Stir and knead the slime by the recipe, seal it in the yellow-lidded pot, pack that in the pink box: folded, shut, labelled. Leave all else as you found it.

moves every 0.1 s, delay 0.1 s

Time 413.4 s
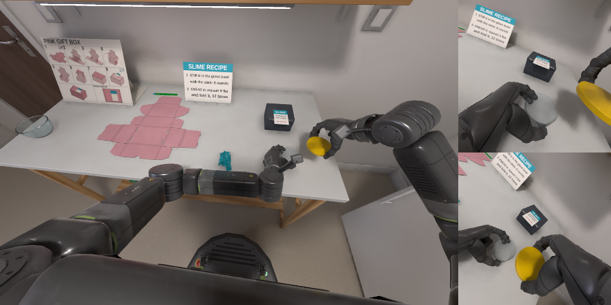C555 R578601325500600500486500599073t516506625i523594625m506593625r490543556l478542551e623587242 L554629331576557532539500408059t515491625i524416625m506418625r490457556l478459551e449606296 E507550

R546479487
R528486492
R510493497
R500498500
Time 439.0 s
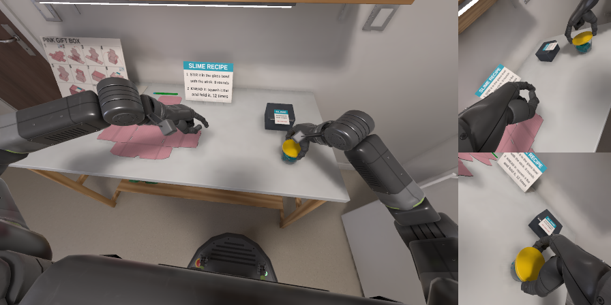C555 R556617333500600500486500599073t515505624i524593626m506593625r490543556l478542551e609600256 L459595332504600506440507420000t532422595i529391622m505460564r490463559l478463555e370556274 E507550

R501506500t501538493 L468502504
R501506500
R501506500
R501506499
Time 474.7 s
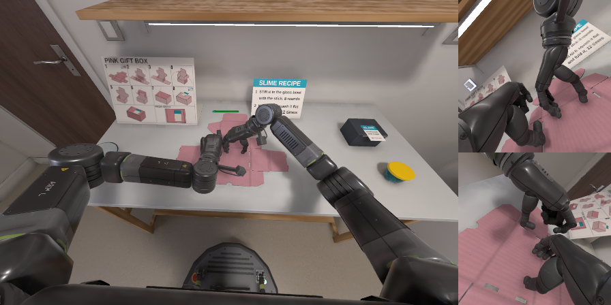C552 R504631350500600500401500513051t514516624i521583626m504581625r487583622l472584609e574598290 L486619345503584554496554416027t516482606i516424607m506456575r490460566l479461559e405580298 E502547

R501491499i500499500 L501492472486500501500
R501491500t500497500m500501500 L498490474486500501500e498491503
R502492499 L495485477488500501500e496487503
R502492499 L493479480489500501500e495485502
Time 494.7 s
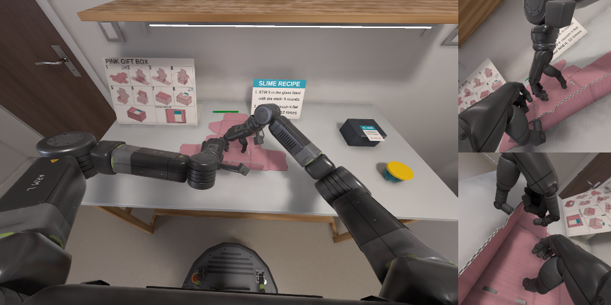C552 R503631354500600501402500518055t515512625i522582625m504581625r487583622l472584609e572598292 L488620336503594533491533406025t517480606i516424607m506456574r490460566l479461560e405573301 E502547

Ri499500500 L500500502t499498500
Lt499499500
Rt503500500 L500500503
L496499511504500499500e496497499
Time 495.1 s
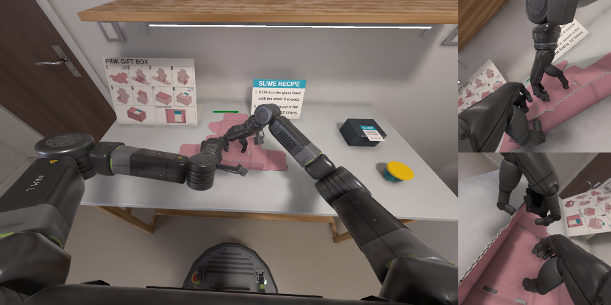C552 R503631354500600501402500518055t515512624i521582625m504581625r487583622l472584609e572598292 L487620337503594534490534407025t516480606i516424607m506456574r490460566l479461560e404574301 E502547

Rm500503501 L493498521509500499500t499500500e493499497
L493500525512500499500e495502497
L496503525512500499500e498505497
Rt504500500 L499506523511500499500t499500500e501508498
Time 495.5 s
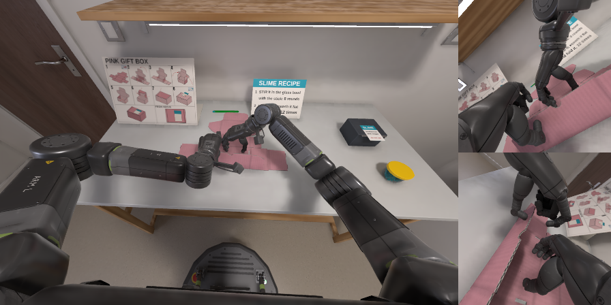C552 R503631354500600501402500518055t515512624i521582625m504581625r487583622l472584609e572598292 L485619346505588548491548413025t516481606i516424607m506456574r490460566l479461560e403574300 E502547

L501508520510500499500t499500501e503509499
Ri499499501 L502510517508500499500
L503510516506500499500
L502512514
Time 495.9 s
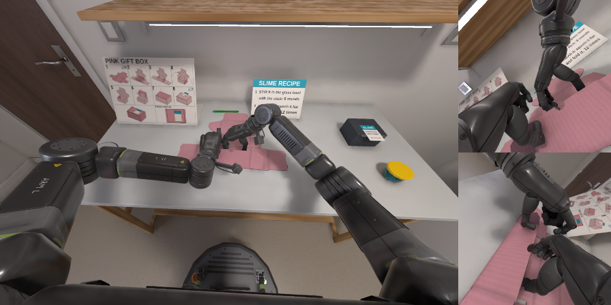C552 R503631354500600501402500518055t515511624i521582625m504582625r487583622l472584609e572598292 L486622352505582557492557418026t515481606i516424607m506456574r490460566l479461560e404576300 E502547

Rt504500501m501503501 L501514514t501500501
L501513512t503501501
hold
Rm501502501 Lt505502502
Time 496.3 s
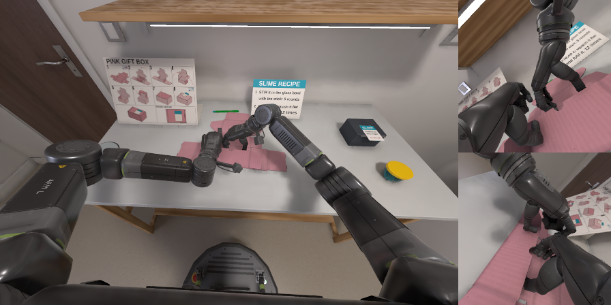C552 R503631355500600502402500519056t515512625i518582625m504583625r487583622l472584609e572598293 L486623355506582558491558419024t513480605i516424607m506456574r490460566l479461560e405578301 E502547

hold
Ri503498500 Lt506503502
Rm501501501 Lt507504502
hold
Ri503498501m500501501 Lt508504502
Ri503498501 L501510508t508504502
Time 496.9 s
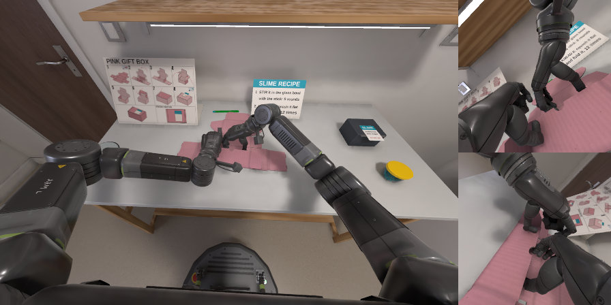C552 R503631355500600502402500519056t515511625i520582625m504582625r487583622l472584609e572598293 L486623355506582557491558419026t514481606i516424607m506456574r490460566l479461560e405578301 E502547

hold
Rt503500500i504498501 Lt508504502
Lt508504502
Lt509504502
hold
Ri503499500
Rt503501500 Lt509504502
hold
Rm499501500 Lt509504502
Rt503501500 Lt510504502
Ri501499500
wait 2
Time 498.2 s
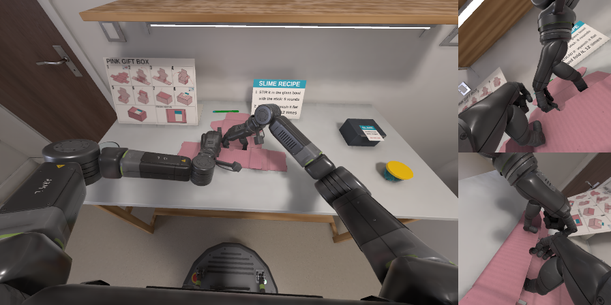C552 R503631355500600502402500518056t515511624i522582625m504582625r487583622l472584609e572598293 L486623356506582557491558419026t516482606i516424607m506456574r490460566l479461560e405578301 E502547

Rm500501501
hold
Rt504502500i501499501
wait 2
Rm501501501
Ri501499501
hold
Ri500499501
Rt502502501
hold
Ri501500500 Lt510504503
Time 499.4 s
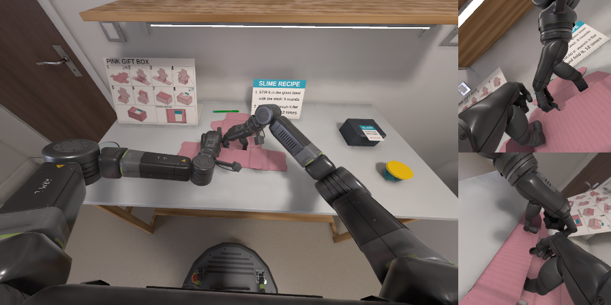C552 R503631355499600502402499518055t516512624i521581626m504582626r487583622l472584609e572598293 L486623356506582557491558419026t516482606i516424607m506456574r490460566l479461560e405578301 E502547

Rt501501500
hold
Rm501500500
hold
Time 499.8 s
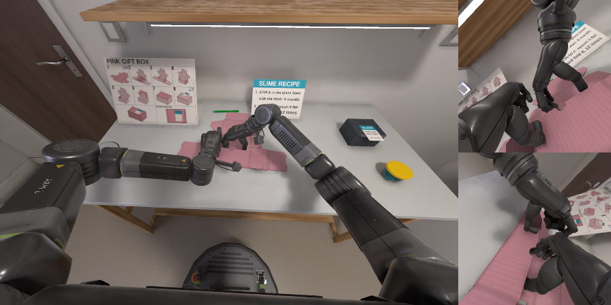C552 R503631355500600502402500518055t516512624i521582625m504582625r487583622l472584609e572598293 L486623356506582557491558419026t516482606i516424607m506456574r490460566l479461560e405578301 E502547

hold
R504516500 L503501499499499500500
R504515501498500498500t500501500 L503492491497499500500e500494502
R504515501m500500501 L503487483495500500500t506503502e498491502
Rm499500501 L502487476493500500500t501501501e497491501
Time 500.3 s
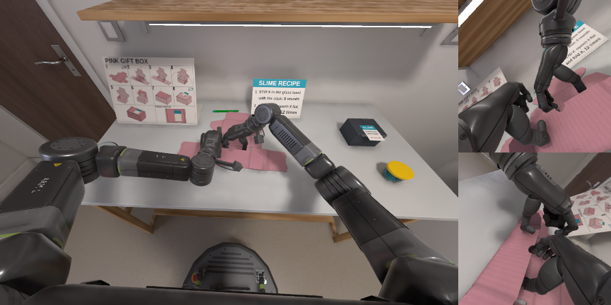C552 R503631353500600500402500518055t518512624i523582625m505582625r487583622l472584609e572598292 L486620350505584554491554416030t525485609i516424607m506456574r490460566l479461560e404575300 E502547

Rt497501500i499500500 L501490472490500501500t498500500e498492501
Ri498500500m498500501 L499493473487500502500t496499499e498491501
Rt497501500 L497491476486500502500t495498498e496489501
Rt497501500 L495486479487500501500t494497498e494486500
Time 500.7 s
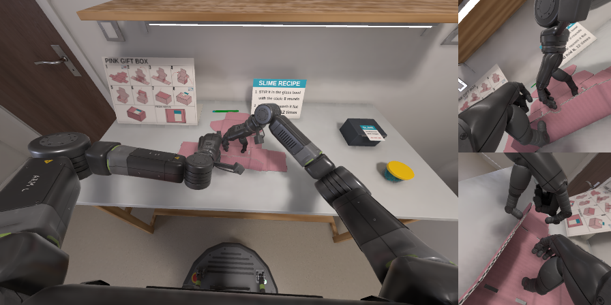C552 R503631354500600501402500518055t517512624i522582625m504582625r487583622l472584609e572598292 L485616339504592539491540409029t522484608i516424607m506456574r490460566l479461560e402571300 E502547

Rt497501500m499500501 L493481482488500501500t495498498
Rt496501500 L493478485489500501500
L495485492493500501500
L499495498497500501500
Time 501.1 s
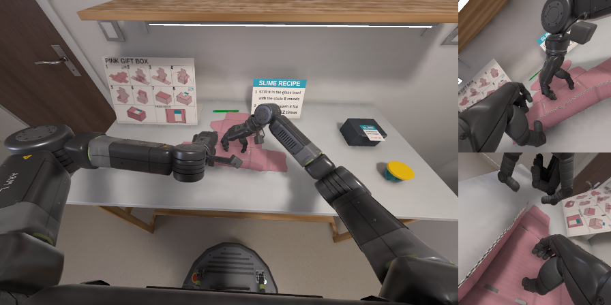C552 R503631354500600501402500518055t516512624i521582625m504582625r487583622l472584609e572598292 L483608332503596526490527404027t517482606i516424607m506456574r490460566l479461560e399565300 E502547

Rt496501500
hold
Rt495501500
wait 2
Ri499500501 L501501503
Rt494501500
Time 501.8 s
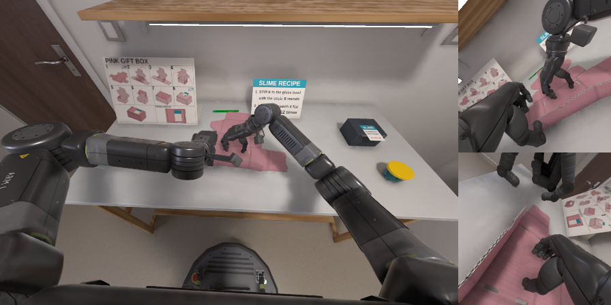C552 R503631353500600501402500518055t516512624i521581625m504582625r487583622l472584609e572598292 L483608332502597526490526404027t517482606i516424607m506456574r490460566l479461560e400565300 E502547

hold
Ri499501500
Ri499501500
R504514501m500501501 L494497505497504501500
R504513501 L481490511492512502500
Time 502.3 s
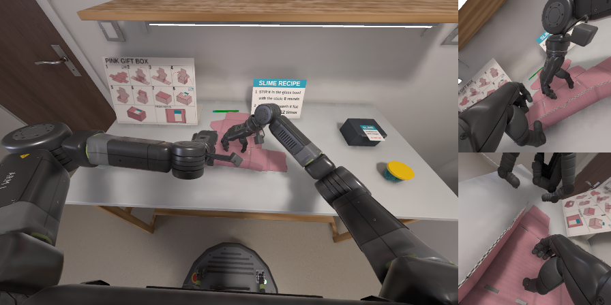C552 R503631353500600500402500518055t515512624i521581625m504582625r487583622l472584609e572598292 L483608332502597525489525404027t517482606i516424607m506456574r490460566l479461560e398565299 E502547

R504512498 L470483515489519503500
R504512492t496500500i499501500 L467480515488521502500
R505512481 L475483512491517501500e471479475
R505512468t499499500m501500501 L489490506496509500500
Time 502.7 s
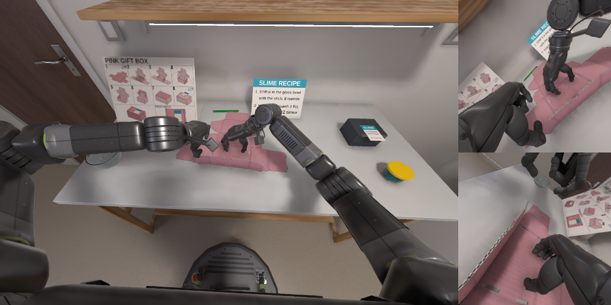C552 R503631352500600501402500519054t511514624i519583625m503583625r487583622l472584609e575599290 L471602336503599510465511407027t517482606i516424607m506456574r490460566l479461560e383555287 E502547

R506512459t503498500m502500501
R506512455t505498500i501499500m502499501
R505512460t506498501i502498501
R504512469t506498501m502499501 L500500500
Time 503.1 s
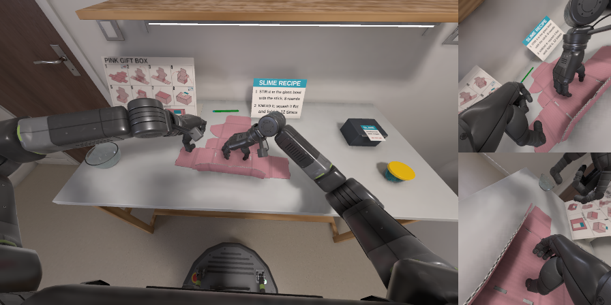C552 R504631337500600502402499519055t510513624i519583625m503582625r487583622l472584609e582604282 L469601337504600508460509409027t517482606i516424607m506456574r490460566l479461560e382554286 E502547

R503512480t507498501
Ri503498500
R502512493t507498500
hold
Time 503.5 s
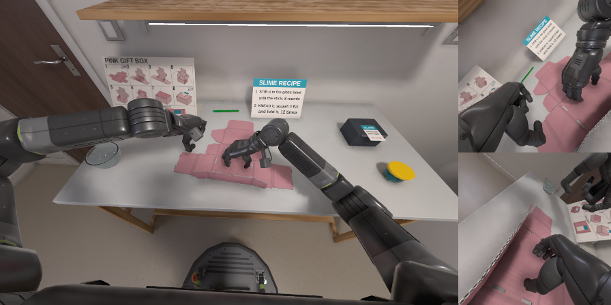C552 R505631332500600502402499519055t513512625i520583626m505582626r487583622l472584609e584605280 L469601337504600508461509409027t517482606i516424607m506456574r490460566l479461560e382554286 E502547

Rt507498500i502497499
Ri502497500
Rt504500500 L501499499
Ri500498500 L501498497
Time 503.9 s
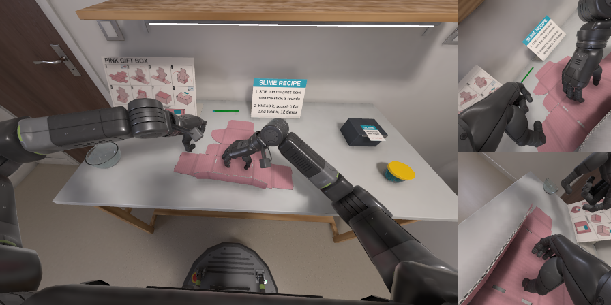C552 R505631332500600502402500519056t516511624i522581625m504581625r487583622l472584609e584605280 L469601337504600508461509409027t517482606i516424607m506456574r490460566l479461560e382554286 E502547

Ri500499500m500501500
Rm500501501 L501498498
Rt502501501i499499501
hold
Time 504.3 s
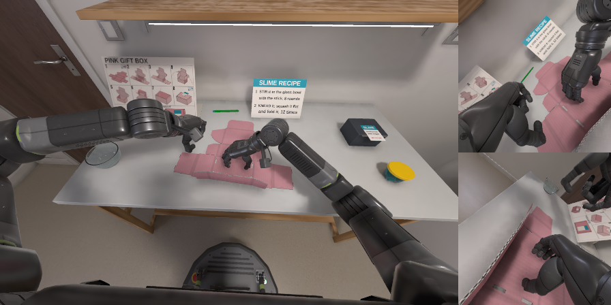C552 R505631332500600501402500519056t516511624i522581625m504582625r487583622l472584609e584605280 L469600337504600508461509409027t517482606i516424607m506456574r490460566l479461560e382554286 E502547

hold
R502500496i500499500
R502488496t502501500
R501476498t499500500
R501471499t497500500i500501500m500500499
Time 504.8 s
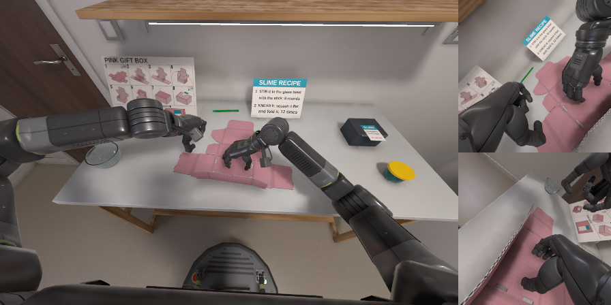C552 R505628330502600500402502519055t518512625i521580626m504583626r487583622l472584609e584603282 L469600336504600508461509409027t517482606i516424607m506456574r490460566l479461560e382554286 E502547

R500480499
hold
hold
R501499499t500500499
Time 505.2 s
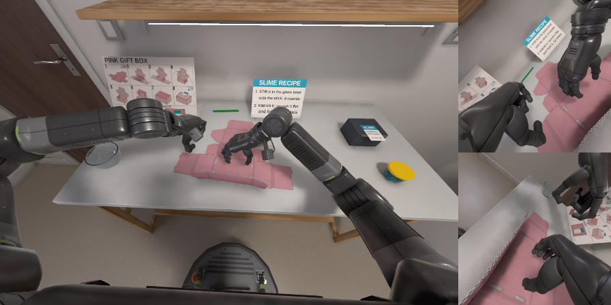C552 R505621330502600500402502518055t515511625i521581626m504582625r487583622l472584609e584601284 L469600336504600508461509409027t517482606i516424607m506456574r490460566l479461560e382554286 E502547

R501499499m500499500 B500501499
B503506489
B507515472
B512524454
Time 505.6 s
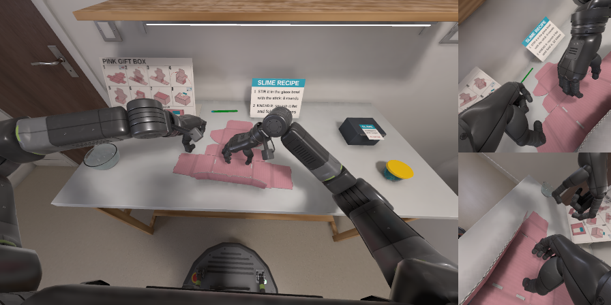C552 R505621331502600500402502518055t515512624i521581626m504582625r487583622l472584609e583601285 L469600337503600508461509409027t517482606i516424607m506456574r490460566l479461560e381554285 E502547

B515529444
B516530443
B513526452
B508517468
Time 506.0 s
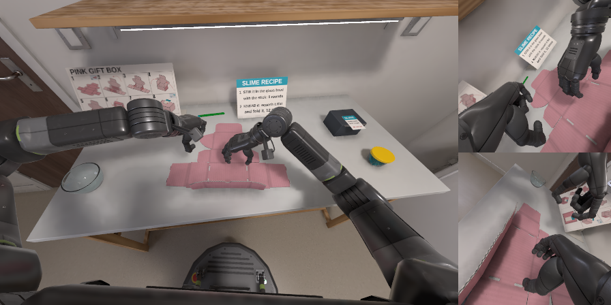C552 R505622330502600500402502518055t515512624i521581626m504582625r487583622l472584609e585601283 L470601336504600508461509409027t517482606i516424607m506456574r490460566l479461560e383554286 E502547

hold
hold
L503498497
hold
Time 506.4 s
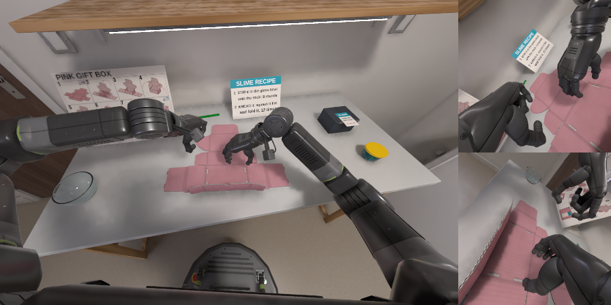C552 R505621330502600500402502519055t515511624i521581626m504582625r487583622l472584609e584601284 L470600336503600508460509409027t517482606i516424607m506456574r490460566l479461560e382554287 E502547

hold
hold
hold
hold
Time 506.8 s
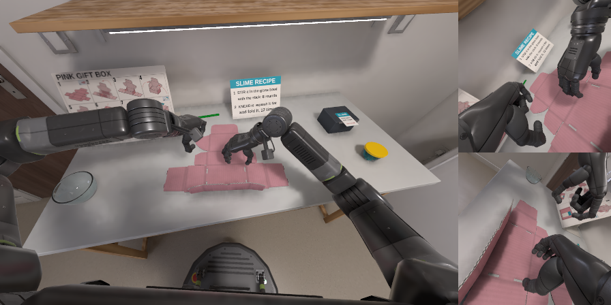C552 R505621330502600500402502518055t515511624i521581626m504582625r487583622l472584609e584601283 L469600336504600508461509409027t517482606i516424607m506456574r490460566l479461560e382554286 E502547

hold
E504508
E511520
E516528
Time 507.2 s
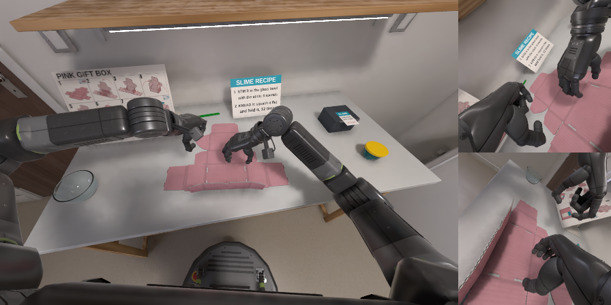C554 R507621331502600500402502520055t515511624i521581626m504582625r487583622l472584609e584601283 L471600337504600508459509409027t517482606i516424607m506456574r490460566l479461560e383553288 E503549

E513524
hold
hold
hold
